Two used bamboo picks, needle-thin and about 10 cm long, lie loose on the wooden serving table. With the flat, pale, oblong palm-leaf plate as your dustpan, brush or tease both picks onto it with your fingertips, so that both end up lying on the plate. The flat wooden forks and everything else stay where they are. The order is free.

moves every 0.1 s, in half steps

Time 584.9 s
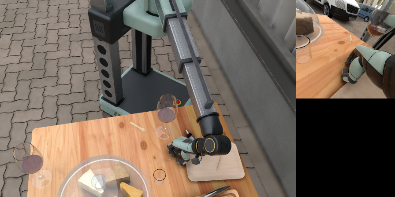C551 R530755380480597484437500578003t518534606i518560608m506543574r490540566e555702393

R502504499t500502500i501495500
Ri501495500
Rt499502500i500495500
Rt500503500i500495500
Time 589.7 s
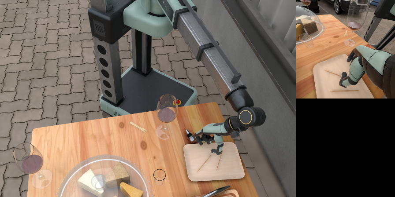C551 R560740385487590458427520565026t516519608i516575608m506543574r490540566e580688411

R507442557461506491500
R507446554464506492500
R508452549468504493500
R506460540472504495500
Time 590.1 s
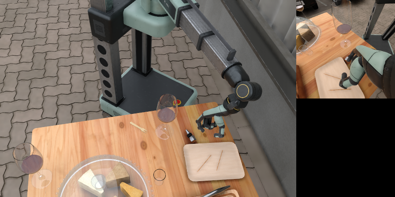C551 R561730394490579439431538561027t516517606i516576608m506543574r490540566e578680430

R504470529480502496500
R505484515
R502494506496500498500
hold
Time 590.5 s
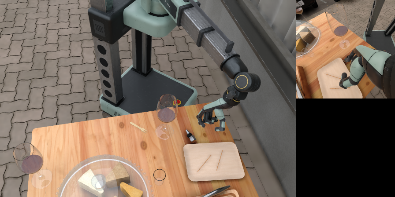C551 R561727397491575434432544559027t516517606i516576608m506543574r490540566e577677438

R500500500
hold
hold
hold
